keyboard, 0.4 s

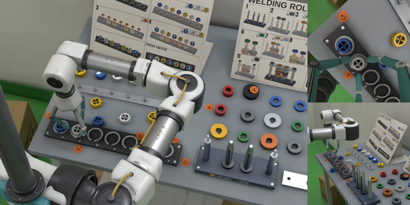R -313 1423 868, 0 100 1, 99 0 12, 46, tips 0 -29 200, 26 15 199, -25 15 199. Base. Camera 1468, -4 83 56, 100 4 0

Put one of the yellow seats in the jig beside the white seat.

> d34 r11 w75 q6
